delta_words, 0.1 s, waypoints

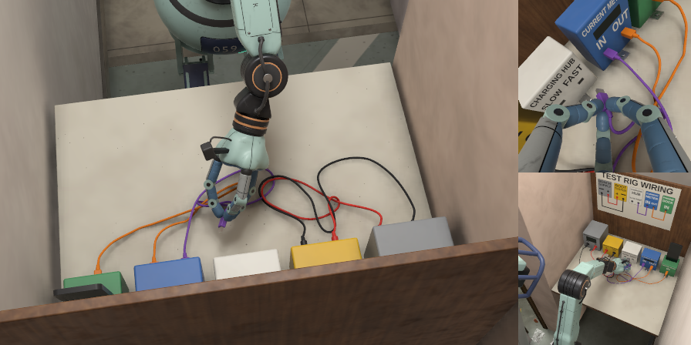R -65 1258 551, -26 65 -72, -32 64 70, 6, tips 0 -10 145, 10 5 147, -10 4 146. Base. Camera 1328, -1 90 45, 100 1 0

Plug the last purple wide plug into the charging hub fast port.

R right 1 up 4 near 2 ccw 5 tipleft 13 close 6t500504498i491496495m508498496 B500500500
